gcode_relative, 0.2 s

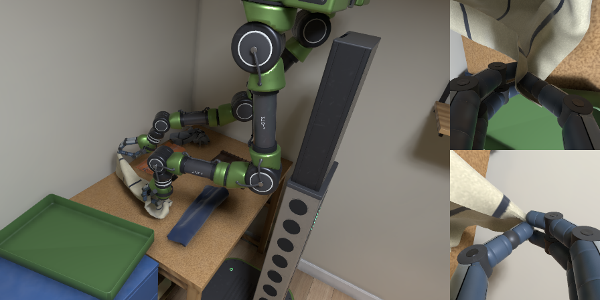R 657 153 186, 74 51 -44, 36 25 90, 0, tips 0 0 143, 12 10 146, -12 10 147. L 401 267 136, 57 -10 -81, -81 8 -58, 0, tips 0 2 144, 12 -8 145, -12 -7 148. Base. Camera -210 935 939, 37 -77 -52, -86 -50 13

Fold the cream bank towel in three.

T1 G91 G1 X3.3 Y-3.2 Z9.1 A-0.2 B0.1 C0.9 S0.0
T2 G91 G1 X1.2 Y-10.7 Z15.4 A-2.7 B1.8 C4.1 S0.0
